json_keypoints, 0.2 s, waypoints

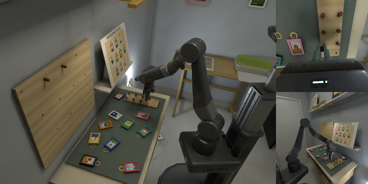R 370 -360 87, 0 -8 -100, -37 -93 7, 11. Base. Camera 574 741 953, -10 -80 -59, -100 8 6
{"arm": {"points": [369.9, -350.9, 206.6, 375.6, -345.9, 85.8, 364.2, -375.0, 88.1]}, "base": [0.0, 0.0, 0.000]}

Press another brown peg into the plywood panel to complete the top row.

{"arm": {"points": [404.4, -272.7, 279.3, 417.1, -304.8, 163.9, 410.6, -322.9, 170.0]}, "base": [0.3, 0.0, -0.001]}
